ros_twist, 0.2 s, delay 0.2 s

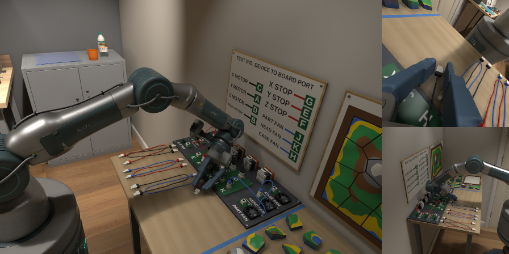R 529 158 29, -55 -63 -55, -81 55 17, 22. Base. Camera 431 -500 628, 9 87 -49, 100 -8 5

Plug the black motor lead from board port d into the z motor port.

twist: {linear: {x: -0.003, y: -0.004, z: -0.013}, angular: {x: 0.00, y: 0.00, z: 0.00}}
gripper: {position: 0.022}
cmd_vel: {linear: {x: 0.000, y: 0.000}, angular: {z: 0.00}}
